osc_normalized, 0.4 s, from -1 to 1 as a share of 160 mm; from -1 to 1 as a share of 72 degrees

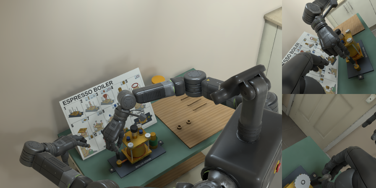R 528 28 132, 0 -1 -100, 11 99 -1, 5, tips 15 38 124, 24 59 126, 5 57 125, -10 40 62, -21 40 56. L 596 194 208, -3 -28 -96, 10 95 -28, 96, tips 15 12 123, 21 -106 124, 4 -106 125, -13 -107 122, -28 -104 102. Base. Camera -147 727 1281, 45 -60 -66, -83 -56 -6

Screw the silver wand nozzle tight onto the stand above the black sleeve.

[-0.002, 0.000, 0.003, 0.005, -0.001, -0.229, 1.00, 0.000, 0.000, 0.000, 0.000, 0.000, 0.000, 0.000, 0.000, 0.000, 0.001, -0.001, -0.016, -0.005, 0.002, -0.009, 0.000, 0.000, 0.000, 0.000, 0.000, 0.000, -1.00, 0.000, 0.000, 0.000, 0.000, 0.000, 0.000, 0.000, 0.000, 0.000, 0.000, 0.000, 0.000, 0.000, 0.000, 0.000, 0.000, 0.000, 0.000]
